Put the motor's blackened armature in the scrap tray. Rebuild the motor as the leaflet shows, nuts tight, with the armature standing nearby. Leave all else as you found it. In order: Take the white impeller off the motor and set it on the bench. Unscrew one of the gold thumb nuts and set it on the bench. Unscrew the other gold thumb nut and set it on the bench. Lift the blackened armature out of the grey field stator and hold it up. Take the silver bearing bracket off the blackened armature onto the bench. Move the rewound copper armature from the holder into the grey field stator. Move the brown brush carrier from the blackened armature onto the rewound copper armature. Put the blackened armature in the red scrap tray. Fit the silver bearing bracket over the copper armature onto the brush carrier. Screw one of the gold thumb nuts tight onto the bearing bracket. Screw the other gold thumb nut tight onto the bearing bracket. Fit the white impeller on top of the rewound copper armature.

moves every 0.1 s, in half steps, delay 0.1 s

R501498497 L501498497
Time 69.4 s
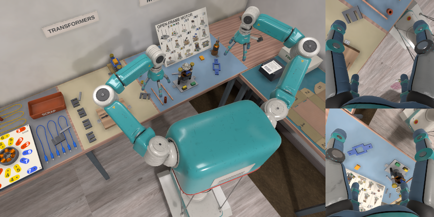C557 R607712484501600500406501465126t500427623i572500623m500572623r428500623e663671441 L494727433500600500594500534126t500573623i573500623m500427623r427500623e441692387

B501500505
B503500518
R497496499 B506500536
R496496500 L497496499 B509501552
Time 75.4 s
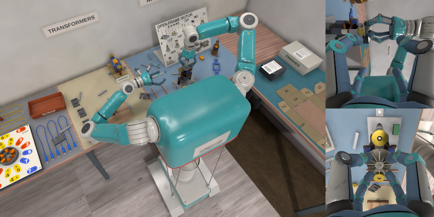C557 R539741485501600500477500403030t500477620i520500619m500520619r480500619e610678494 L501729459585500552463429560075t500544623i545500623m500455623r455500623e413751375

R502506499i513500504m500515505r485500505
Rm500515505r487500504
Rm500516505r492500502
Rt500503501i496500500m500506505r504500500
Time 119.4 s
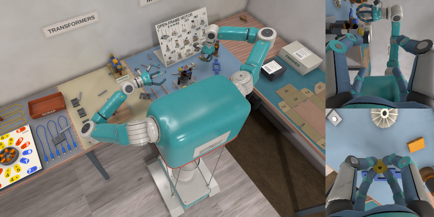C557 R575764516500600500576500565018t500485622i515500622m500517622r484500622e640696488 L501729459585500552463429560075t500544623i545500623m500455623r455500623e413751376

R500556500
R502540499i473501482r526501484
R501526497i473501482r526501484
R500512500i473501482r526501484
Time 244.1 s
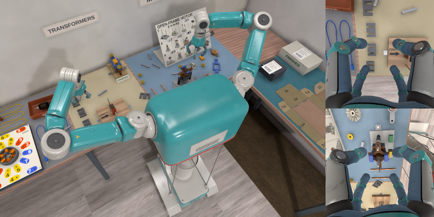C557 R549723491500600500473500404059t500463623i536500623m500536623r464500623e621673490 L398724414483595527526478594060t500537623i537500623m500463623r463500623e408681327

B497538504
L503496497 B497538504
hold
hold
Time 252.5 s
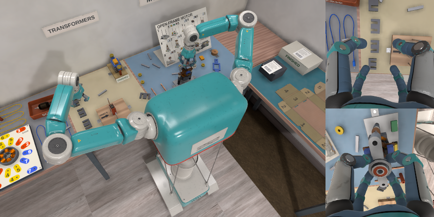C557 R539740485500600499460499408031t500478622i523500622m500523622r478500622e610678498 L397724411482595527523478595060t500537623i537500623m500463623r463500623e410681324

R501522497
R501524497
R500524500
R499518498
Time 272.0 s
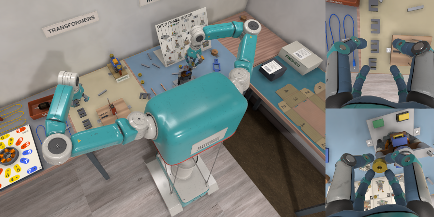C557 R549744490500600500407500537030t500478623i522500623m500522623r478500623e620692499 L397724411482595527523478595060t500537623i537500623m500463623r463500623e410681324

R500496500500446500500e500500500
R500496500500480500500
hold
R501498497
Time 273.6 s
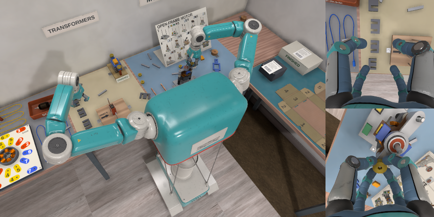C557 R549744490500600500472500596019t500485622i515500623m500517623r483500623e620690499 L397724411482595526523478595060t500537623i537500623m500463623r463500623e410681324

R501496497500620500500m500479488r520501489
R501496497499618498500
R501496497499620498500i480501489e497484497
R500496496500620500500
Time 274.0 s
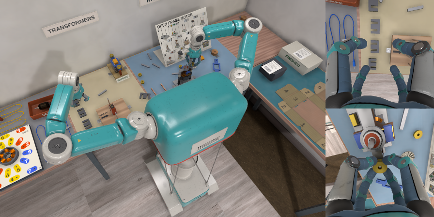C557 R548744490500600500556500583018t500485622i515500623m500517623r483500623e620688498 L397724411482595526523478595060t500537623i537500623m500463623r463500623e410681324

R500496496500620500500
R501496497498618501500
R500496496498618501500
R500496496498620501500e500486496
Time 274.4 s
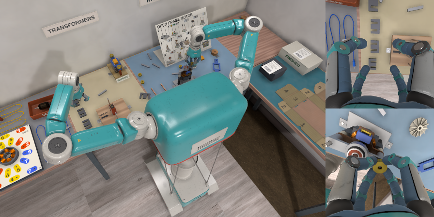C557 R548744490500600500600500510018t500485622i515500623m500517623r484500623e620686498 L397724411482595526523478595060t500537623i537500623m500463623r463500623e410681324

R500496496498620501500
R500496496500620500500
R500496496500620500500
R500496496498618501500e498484494
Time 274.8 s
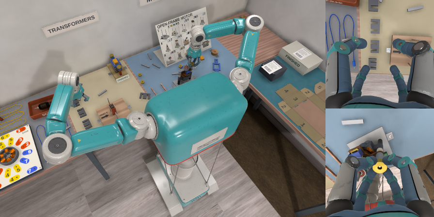C557 R549744490500600500571500429018t500485622i515500623m500517623r484500623e620683497 L397724411482595526523478595060t500537623i537500623m500463623r463500623e410681324

R501496497498618501500
R501496497497620499500
R501496497497620499500
R501496497500618500500
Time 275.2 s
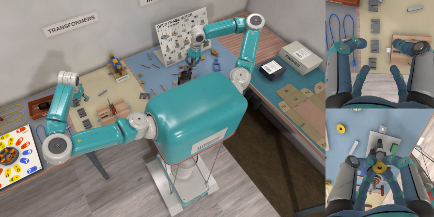C557 R549744490500600500491500400018t500484622i515500623m500516623r483500623e620681496 L397724411482595526523478595060t500537623i537500623m500463623r463500623e410681324

R501496497500618500500t500508496i486501493m500486494r514501494e498484494
R501496497500608500500t500509496i485501492m500485493r515501493
R499496498500590500500t500508496i486501492m500486493r514501493
R499496498500554500500i486501493m500485493r515501493
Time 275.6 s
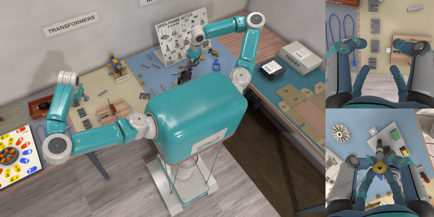C557 R549744490500600500420500440019t500484622i515500623m500517623r483500623e620678495 L397724411482595527523478595060t500537623i537500623m500463623r463500623e410681324

R499496498500520500500i486501493r515501493
Ri486501493r515501493
Ri486501493r515501493
Rt500506497i489501495m500489495r511501495
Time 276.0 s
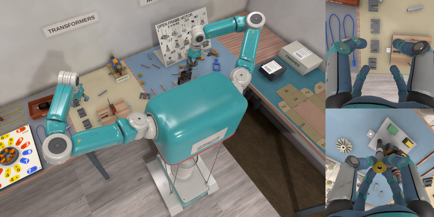C557 R549744490500600500408500462019t500484623i515500623m500517623r483500623e620678495 L397724411482595526523478595060t500537623i537500623m500463623r463500623e410681324

R500496500500498500500t500502499i496500498m500496498r504500498
R500496500500490500500t500499500i501500500m500501500r499500500
R499496498500460500500t500498500i502500500m500502500r498500500
R499496498500428500500t500497500i503500500m500503500r497500500
R500498500500402500500t500497500i503500500m500504500r496500500
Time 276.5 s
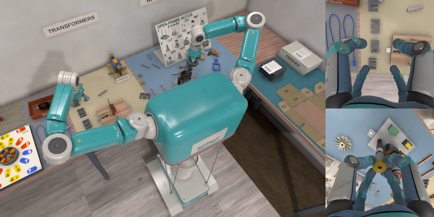C557 R549744490500600500413500450023t500482623i517500624m500519624r481500624e620678495 L397724411482595527523478595060t500537623i537500623m500463623r463500623e410681324

R500498500500388500500t500497500m500503500e499506503
R502498499501382502500i503500500
R499496498503380501500
R501498497503382501500
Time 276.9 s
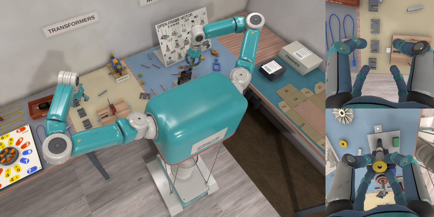C557 R549744490500600500474500403029t500479623i520500624m500522623r478500624e620680496 L397724411482595527523478595060t500537623i537500623m500463623r463500623e410681324

R499498498500380500500r500500499
R500498500500380500500e499508503
R499498498502382499500
R500498494503380501500
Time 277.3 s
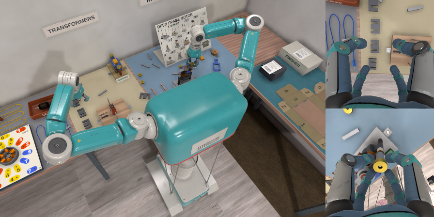C557 R548744491500600500557500418030t500478623i522500623m500522623r480500622e620683497 L397724411482595526523478595060t500537623i537500623m500463623r463500623e410681324

R500498496503380501500
R502498499500380500500e499508503
R502498499500380500500
R501496497501382502500
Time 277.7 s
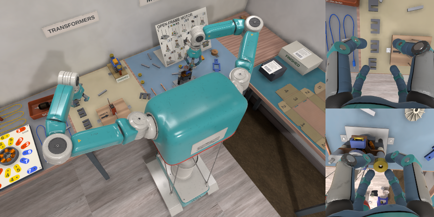C557 R548744490500600500600500492030t500478623i522500623m500522623r478500623e620685498 L397724411482595527523478595060t500537623i537500623m500463623r463500623e410681324

R501498497501382502500
R502498499503380501500e498506501
R502498499502380499500
R501496497502380499500
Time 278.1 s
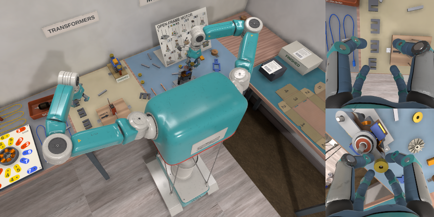C557 R549744490500600500562500578030t500478623i522500623m500522623r478500623e620687498 L397724411482595526523478595060t500537623i537500623m500463623r463500623e410681324

R502498499500380500500
R502498499501380502500e503510501
R500498500501382502500
R502498499502382499500
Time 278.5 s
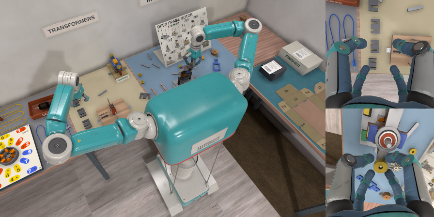C557 R549744490500600500490500599030t500478623i522500623m500522623r478500623e620690499 L397724411482595527523478595060t500537623i537500623m500463623r463500623e410681324

R502498499502382499500e501506502
R500498496500380500500i502500500
R499496498501382502500
R500498500501392502500
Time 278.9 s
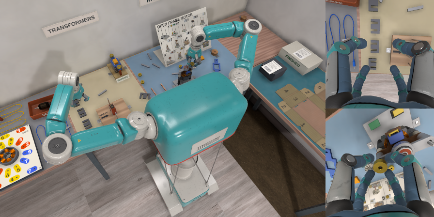C557 R549744490500600500417500556030t500478623i521500623m500522623r478500623e620691499 L397724411482595527523478595060t500537623i537500623m500463623r463500623e410681324

R501498502502410499500
R500498500502446499500e498500501
hold
hold
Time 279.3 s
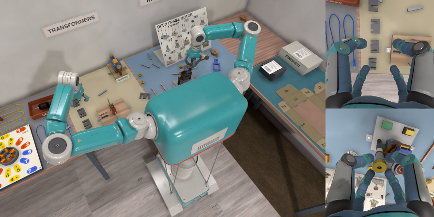C557 R549744490500600500400500496030t500478623i522500623m500522623r478500623e620693499 L397724411482595526523478595060t500537623i537500623m500463623r463500623e410681324

hold
R502496499500502500500t500505500i495500500m500494500r504500501
R502496499499510498500
R501498497497540499500t500505500i495500500m500494500r505500500
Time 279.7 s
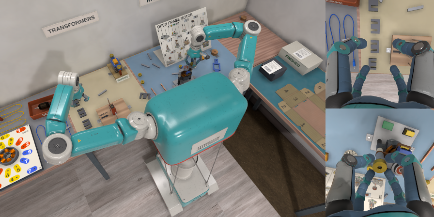C557 R549744490500600500400500497026t500481623i520500623m500520624r479500623e620693499 L397724411482595527523478595060t500537623i537500623m500463623r463500623e410681324

R501498497498572501500t500505500i495500500m500499499r506500499
R501498497500598500500t500501500i495500500r502500499
R501498497499612498500t500499500i495500500e501486497
R501498497499618498500t500504498i495500497m500491497r506500497
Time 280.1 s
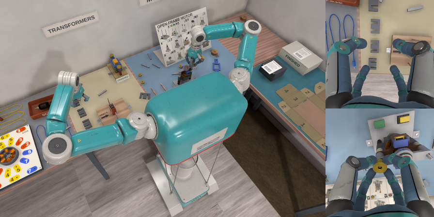C557 R549744490500600500414500551022t500484624i516500624m500519624r481500624e620692499 L397724411482595527523478595060t500537623i537500623m500463623r463500623e410681324

R502498499499620498500t500509495i488500493m500484493r514500493
R502498499500618500500t500514493i481500488m500478489r521500489
R501496497500620500500t500513493i480500488m500478488
R501496497499620498500e497484497
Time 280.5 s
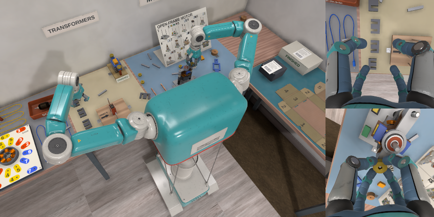C557 R548744490500600500494500600019t500486622i515500623m500518623r483500622e620690499 L397724411482595526523478595060t500537623i537500623m500463623r463500623e410682324

R501496497499620498500i481500489
R501496497500618500500
R503496497500618500500
R503496497499620498500
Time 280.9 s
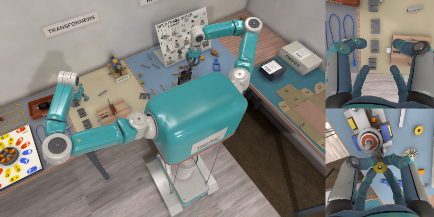C557 R548744490500600500565500576018t500486622i515500623m500517623r483500622e620687498 L397724411482595526523478595060t500537623i537500623m500463623r463500623e410681324

R503496497497620499500e500484496
R503494497498620501500
R503494497500620500500
R503496497499620498500
